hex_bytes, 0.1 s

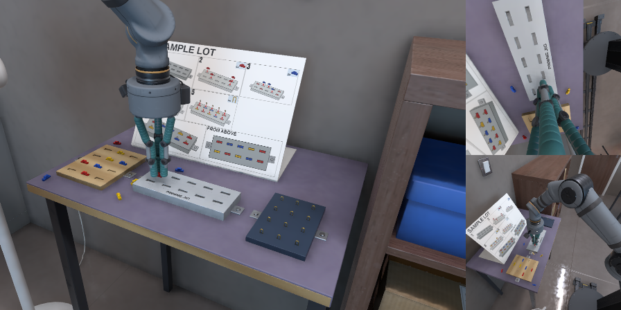R -144 389 661, 0 100 0, 8 0 -100, 8. Base. Camera 441, 2 46 89, 100 -4 0

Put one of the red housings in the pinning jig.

84182880E800800800F44800800800
